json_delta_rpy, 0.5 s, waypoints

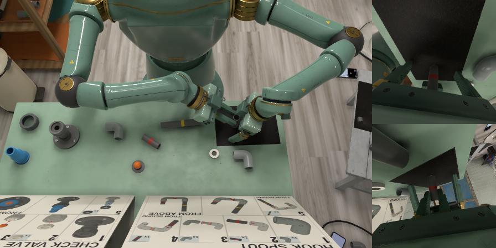R 504 193 51, 20 81 -56, -96 26 4, 19. L 507 210 18, -11 -36 -93, 96 -28 -1, 105. Base. Camera 893 80 867, -41 -3 -91, -1 100 -3

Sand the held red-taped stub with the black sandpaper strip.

{"right": {"position": {"x": 1.0, "y": -0.4, "z": -2.7}, "rotation": {"roll": -0.1, "pitch": 0.6, "yaw": 0.1}, "grip": 0.00}, "left": {"position": {"x": 0.1, "y": 0.0, "z": -2.4}, "rotation": {"roll": 0.0, "pitch": -0.1, "yaw": 0.0}}, "base": {"forward": 0.1, "left": 0.1, "turn_left": 0.0}}
